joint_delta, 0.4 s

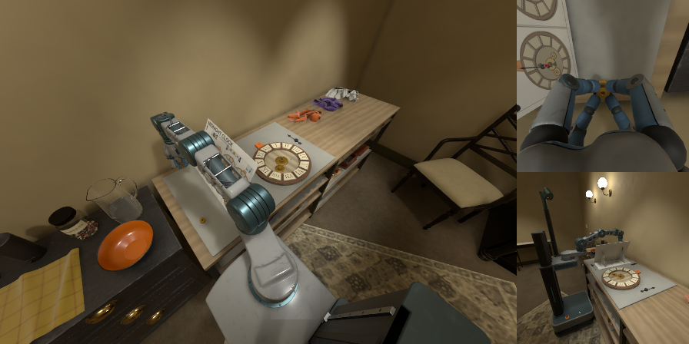R joints 16 -21 64 38 1 75 -38, 770 -1 903, 5 0 -100, 75 66 4, 19, tips 0 -19 156, 19 0 156, 0 19 157, -19 0 156. Torso joints 591. Base. Head -41 48. Camera 1 112 1567, 51 -44 -74, -65 -76 0

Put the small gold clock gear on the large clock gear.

R639387296690501475473486t500505498i491500496m500490496r509500496 B500500500
